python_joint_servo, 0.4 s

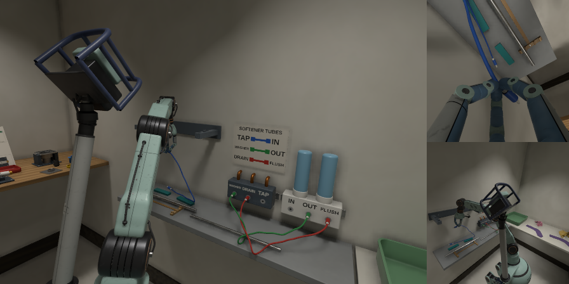R joints -39 16 55 -7 89 -75, 464 313 271, 13 11 -99, -37 93 6, 0, tips 0 -7 147, 9 5 147, -6 1 147. Torso joints 74. Base. Camera -346 -463 542, 84 51 -19, 52 -85 4
arm.servo_j([-0.677, 0.280, 0.958, -0.129, 1.551, -1.306])
arm.gripper.move(0.000)
arm.move_thumb(0.000, -0.007, 0.147)
arm.move_index(0.009, 0.005, 0.147)
arm.move_middle(-0.006, 0.001, 0.147)
torso.move(0.074)
base.move(0.000, 0.000, 0.000)

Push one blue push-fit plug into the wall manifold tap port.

arm.servo_j([-0.685, 0.274, 0.728, -0.143, 1.729, -1.301])
arm.gripper.move(0.046)
arm.move_thumb(0.000, 0.024, 0.124)
arm.move_index(-0.028, -0.016, 0.112)
arm.move_middle(0.032, -0.018, 0.110)
